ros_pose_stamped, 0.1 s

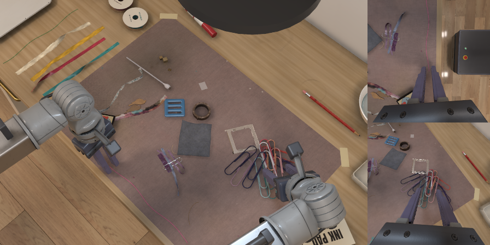R 826 -215 62, 32 49 -81, 84 -54 0, 40. L 586 68 24, 2 -23 -97, -100 -9 0, 13. Camera 405 -339 1046, 33 32 -89, 71 -71 1
right_pose: {position: {x: 0.8256, y: -0.2148, z: 0.0624}, orientation: {x: -0.835, y: -0.455, z: -0.271, w: 0.147}}
right_gripper: {position: 0.0400}
left_pose: {position: {x: 0.5858, y: 0.0682, z: 0.0235}, orientation: {x: 0.734, y: -0.670, z: 0.084, w: 0.077}}
left_gripper: {position: 0.0132}

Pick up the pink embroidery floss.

right_pose: {position: {x: 0.8256, y: -0.2147, z: 0.0623}, orientation: {x: -0.835, y: -0.455, z: -0.272, w: 0.148}}
left_pose: {position: {x: 0.5861, y: 0.0631, z: 0.0178}, orientation: {x: 0.735, y: -0.677, z: 0.030, w: 0.027}}
